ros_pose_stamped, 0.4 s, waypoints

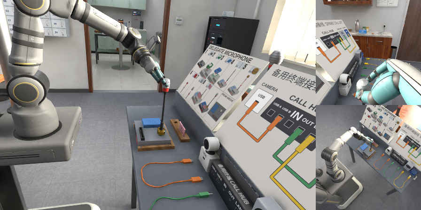R 504 -28 1059, 67 -13 -73, -20 -98 0, 11, tips 15 22 104, 13 53 105, 6 38 53. Base. Camera 331 -648 1266, 22 88 -42, 98 -20 8
pose: {position: {x: 0.5041, y: -0.0279, z: 1.0591}, orientation: {x: 0.925, y: -0.091, z: 0.366, w: 0.036}}
gripper: {position: 0.0106}
thumb: {thumb_x: 0.0152, thumb_y: 0.0222, thumb_z: 0.1042}
index: {index_x: 0.0128, index_y: 0.0530, index_z: 0.1052}
middle: {middle_x: 0.0056, middle_y: 0.0377, middle_z: 0.0532}
base: {forward: 0.0000, left: 0.0000, turn_left: 0.000}

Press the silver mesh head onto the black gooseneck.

pose: {position: {x: 0.5051, y: -0.0274, z: 1.0636}, orientation: {x: 0.925, y: -0.091, z: 0.367, w: 0.035}}
gripper: {position: 0.0000}
thumb: {thumb_x: 0.0178, thumb_y: 0.0493, thumb_z: 0.0932}
index: {index_x: 0.0181, index_y: 0.0260, index_z: 0.0923}
middle: {middle_x: 0.0056, middle_y: 0.0377, middle_z: 0.0531}
